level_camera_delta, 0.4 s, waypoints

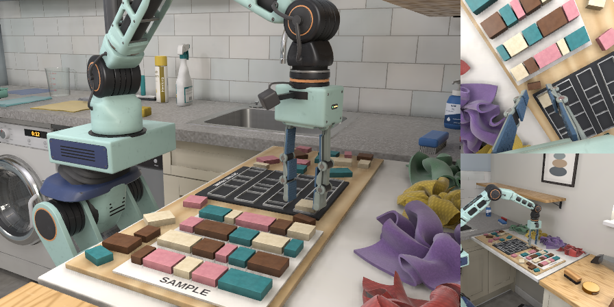R 127 262 710, 0 100 0, -74 0 68, 47. Base. Camera 325, 0 26 96, 100 0 0

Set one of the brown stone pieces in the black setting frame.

R496510488499509500500 B500500500
